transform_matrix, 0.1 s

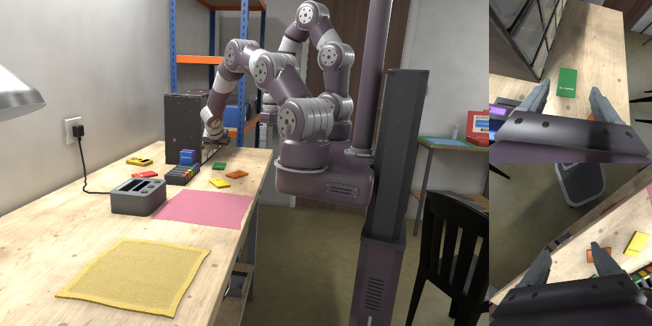R 300 -253 284, -4 4 -100, 20 98 3, 76. L 501 -208 240, 22 -67 -71, -95 -31 0, 76. Base. Camera -132 966 562, 39 -88 -27, -91 -41 4
right matrix: -0.978 0.204 -0.036 0.300 0.202 0.978 0.042 -0.253 0.044 0.034 -0.998 0.284; gripper: 0.076
left matrix: 0.216 -0.952 0.218 0.501 -0.676 -0.307 -0.670 -0.208 0.705 -0.003 -0.709 0.240; gripper: 0.076
base: 0.000 0.000 0.000

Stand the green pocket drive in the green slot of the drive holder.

right matrix: -0.987 0.136 -0.087 0.301 0.136 0.991 0.012 -0.254 0.088 0.000 -0.996 0.279
left matrix: 0.220 -0.948 0.231 0.514 -0.668 -0.319 -0.672 -0.225 0.711 -0.006 -0.703 0.236
